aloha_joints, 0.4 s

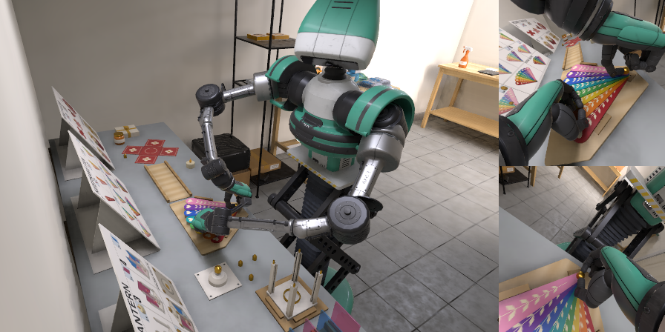R joints 78 33 -104 100 105 -85 -116, 300 -94 24, 1 -1 -100, -100 -2 -1, 3, tips 17 33 106, 19 58 108, 6 44 69, -10 40 61, -21 39 56. L joints 56 29 -77 80 106 -50 -47, 422 -34 11, -27 -22 -94, -19 97 -17, 0, tips 18 -38 106, 19 -56 108, 6 -43 74, -10 -40 66, -21 -39 60. Torso joints 282. Base. Camera 800 742 747, -47 -73 -49, -86 51 6
[0.977, 0.513, -1.346, 1.396, 1.841, -0.867, -0.815, 0.00, 0.018, -0.038, 0.106, 0.019, -0.056, 0.108, 0.006, -0.043, 0.074, -0.010, -0.040, 0.066, -0.021, -0.039, 0.060, 1.357, 0.580, -1.812, 1.747, 1.828, -1.491, -2.027, 0.03, 0.017, 0.033, 0.106, 0.019, 0.058, 0.108, 0.006, 0.044, 0.069, -0.010, 0.040, 0.061, -0.021, 0.039, 0.056, 0.282, 0.000, 0.000, 0.000]

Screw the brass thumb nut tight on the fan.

[0.974, 0.510, -1.347, 1.390, 1.842, -0.867, -0.821, 0.01, 0.017, -0.034, 0.108, 0.018, -0.056, 0.108, 0.006, -0.043, 0.073, -0.010, -0.041, 0.066, -0.020, -0.039, 0.059, 1.250, 0.862, -1.715, 1.899, 1.831, -1.106, -1.497, 0.00, 0.019, 0.049, 0.098, 0.022, 0.042, 0.098, 0.006, 0.044, 0.066, -0.010, 0.041, 0.057, -0.021, 0.040, 0.053, 0.282, 0.000, 0.000, 0.000]
